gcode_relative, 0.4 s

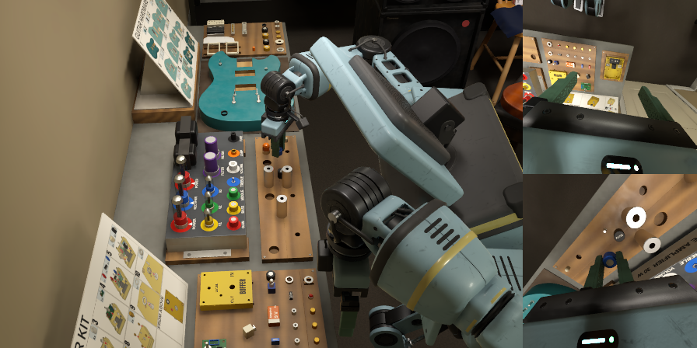R 432 -403 74, 0 0 -100, 43 90 0, 22. L 315 295 361, 0 0 -100, 0 100 0, 110. Base. Camera 404 811 1081, 5 -74 -67, -100 -5 -2

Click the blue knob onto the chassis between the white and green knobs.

T1 G91 G1 X64.6 Y63.4 Z23.9 A0.0 B0.0 C0.0 S12.3
